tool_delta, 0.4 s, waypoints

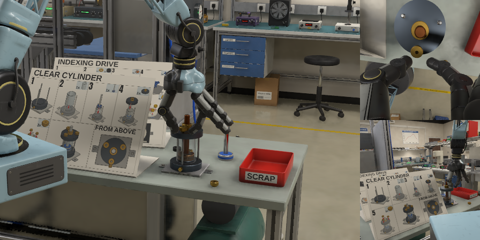R 22 453 1644, 2 99 10, 98 0 -20, 27, tips 0 -27 177, 30 124 157, 0 23 178, -30 124 158. Camera 602, 1 26 97, 100 -2 0

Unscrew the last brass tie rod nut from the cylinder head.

R531475503500500500498t500503499i500500500m500500500r500502499
